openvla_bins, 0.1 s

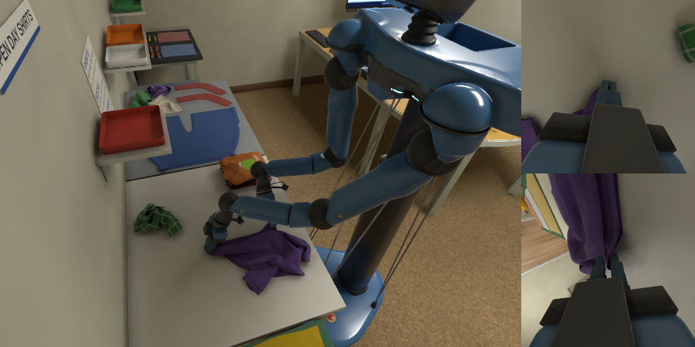R 46 204 1229, 23 97 -6, -24 11 96, 15. L -197 279 1149, -40 79 46, -34 -59 73, 3. Base. Camera 1023, 3 -73 -68

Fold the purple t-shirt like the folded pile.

128 128 128 128 128 128 0 128 128 128 128 128 128 0 128 128 128
